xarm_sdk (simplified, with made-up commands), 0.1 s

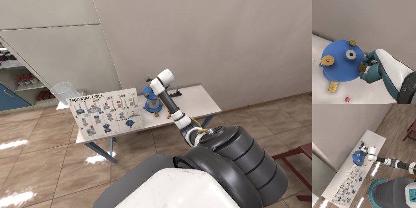R 482 -404 192, 0 1 -100, 78 -63 0, 20, tips 12 29 124, 23 64 125, 6 63 125, -10 40 64, -21 39 58. Base. Head -35 50. Camera 56 -50 714, 52 -37 -77, -58 -81 0
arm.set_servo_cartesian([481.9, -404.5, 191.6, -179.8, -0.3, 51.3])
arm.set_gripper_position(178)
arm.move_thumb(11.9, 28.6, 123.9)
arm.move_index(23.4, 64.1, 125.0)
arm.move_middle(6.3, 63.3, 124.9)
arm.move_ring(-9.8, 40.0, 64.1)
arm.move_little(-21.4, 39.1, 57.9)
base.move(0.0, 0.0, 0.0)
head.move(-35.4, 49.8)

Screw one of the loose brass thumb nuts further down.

arm.set_servo_cartesian([483.5, -403.9, 192.4, -179.9, 0.2, 22.1])
arm.set_gripper_position(45)
arm.move_thumb(13.9, 31.0, 122.9)
arm.move_index(23.4, 63.7, 124.5)
arm.move_middle(6.3, 62.3, 124.5)
arm.move_ring(-9.8, 40.0, 64.7)
arm.move_little(-20.9, 39.1, 59.0)
base.move(0.1, 0.1, 0.0)
